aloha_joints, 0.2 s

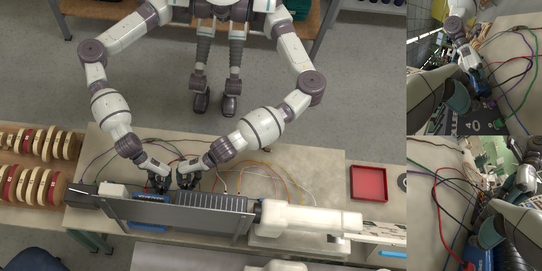R joints 127 44 -95 80 119 -37 -79, 951 -152 53, 56 9 -82, 0 99 11, 1, tips 20 43 153, 24 73 155, 9 56 79. L joints 134 28 -96 78 104 -37 -49, 951 -43 128, 52 -6 -85, -6 99 -11, 1, tips 21 -43 153, 25 -73 154, 9 -56 78. Torso joints 275. Base. Camera 1466 73 1757, -42 -4 -91, -13 99 1
[2.337, 0.485, -1.672, 1.363, 1.812, -0.654, -0.861, 0.01, 0.021, -0.043, 0.153, 0.025, -0.073, 0.154, 0.009, -0.056, 0.078, 2.221, 0.770, -1.658, 1.400, 2.079, -0.645, -1.371, 0.01, 0.020, 0.043, 0.153, 0.024, 0.073, 0.155, 0.009, 0.056, 0.079, 0.275, 0.000, 0.000, 0.000]

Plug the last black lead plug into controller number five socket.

[2.319, 0.466, -1.651, 1.312, 1.835, -0.670, -0.912, 0.00, 0.023, -0.067, 0.145, 0.028, -0.051, 0.146, 0.009, -0.056, 0.079, 2.218, 0.740, -1.656, 1.338, 2.124, -0.665, -1.429, 0.00, 0.023, 0.068, 0.144, 0.028, 0.049, 0.145, 0.009, 0.056, 0.079, 0.273, 0.000, 0.000, 0.000]
